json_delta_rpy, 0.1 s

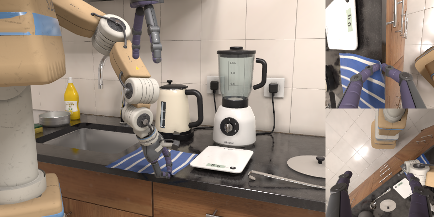R 283 -72 1247, 0 0 -100, 0 100 0, 126, tips 0 -74 146, 0 74 147. L 419 169 875, 46 26 -85, -58 -63 -51, 0, tips 0 10 147, 0 -7 148. Camera 69 -765 1280, 33 92 -20, 94 -34 -2

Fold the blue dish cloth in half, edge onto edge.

{"left": {"thumb": {"thumb_x": 0.0, "thumb_y": -1.5, "thumb_z": -1.2}, "index": {"index_x": 0.0, "index_y": 2.9, "index_z": -1.6}}}
